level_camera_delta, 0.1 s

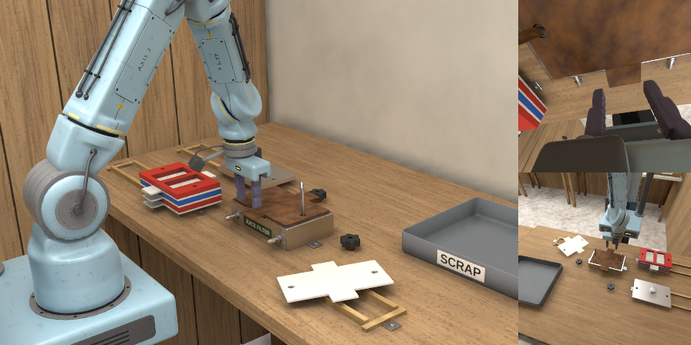R -61 547 1350, 0 100 0, 58 0 -82, 44. Base. Camera 634, -2 35 94, 100 5 0

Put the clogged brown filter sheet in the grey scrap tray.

R501511498500500500512
